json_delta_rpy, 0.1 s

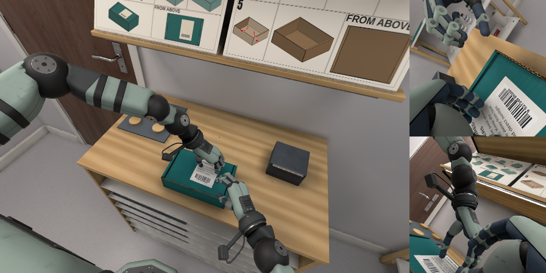R 403 -202 130, 41 64 -65, 65 30 70, 27, tips 13 19 105, 20 59 106, 5 59 105, -9 34 55. L 485 -137 81, 11 1 -99, -2 100 1, 39, tips 13 -14 105, 18 -69 106, 4 -62 105, -10 -63 102. Base. Camera 139 -248 645, 62 23 -75, 37 -93 2

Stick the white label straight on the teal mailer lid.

{"right": {"position": {"x": 0.7, "y": -13.1, "z": 2.6}, "rotation": {"roll": -3.4, "pitch": 0.3, "yaw": 1.9}, "grip": 0.34}, "left": {"position": {"x": -0.9, "y": 0.7, "z": -5.8}, "grip": 0.42, "index": {"index_x": 0.0, "index_y": 0.8, "index_z": -1.0}}}
